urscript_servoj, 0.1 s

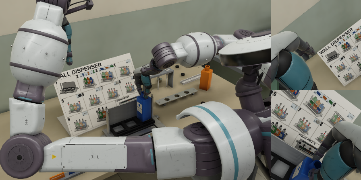R joints 127 22 -83 119 59 -95 88, 635 118 976, 0 1 -100, 99 12 0, 8, tips 21 37 153, 24 76 155, 9 55 81. L joints 114 67 -24 110 80 -115 30, 596 450 1261, 0 0 -100, -100 0 0, 119, tips 21 14 152, 30 -130 154, 6 -130 154. Torso joints 318. Base. Camera -361 625 1671, 77 -36 -52, -44 -90 -2
servoj([2.2190, 0.3876, -1.4491, 2.0855, 1.0320, -1.6518, 1.5319]) # right
rq_move(238) # right
set_thumb([0.021, 0.037, 0.153]) # right
set_index([0.024, 0.076, 0.155]) # right
set_middle([0.009, 0.055, 0.081]) # right
servoj([1.9816, 1.1610, -0.4102, 1.9126, 1.3933, -2.0062, 0.5304]) # left
rq_move(0) # left
set_thumb([0.021, 0.014, 0.152]) # left
set_index([0.030, -0.130, 0.154]) # left
set_middle([0.006, -0.130, 0.154]) # left
set_torso([0.318])
set_base([0.000, 0.000, 0.0000])

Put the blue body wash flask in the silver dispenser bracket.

servoj([2.2083, 0.4221, -1.4347, 2.1018, 1.0414, -1.5690, 1.3980]) # right
rq_move(255) # right
set_thumb([0.023, 0.050, 0.149]) # right
set_index([0.025, 0.063, 0.151]) # right
set_middle([0.009, 0.056, 0.079]) # right
